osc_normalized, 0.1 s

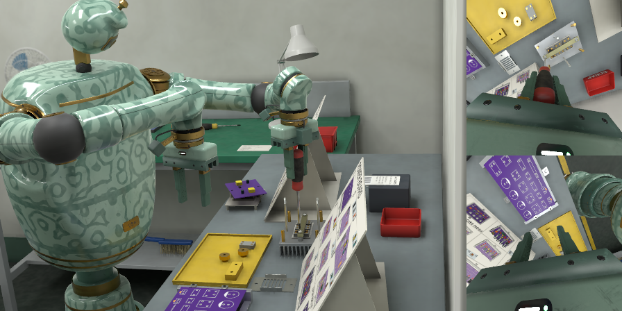R 418 -83 245, -1 0 -100, -100 1 1, 50. L 505 216 217, 0 -1 -100, 37 93 -1, 29. Base. Camera 1280 -1210 754, -53 80 -29, 84 53 -8

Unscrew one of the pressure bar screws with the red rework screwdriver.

[0.000, 0.000, 0.000, 0.000, 0.000, 0.000, 0.09, -0.001, -0.004, -0.023, -0.006, -0.002, -0.076, 0.65, 0.000, 0.000, 0.000]
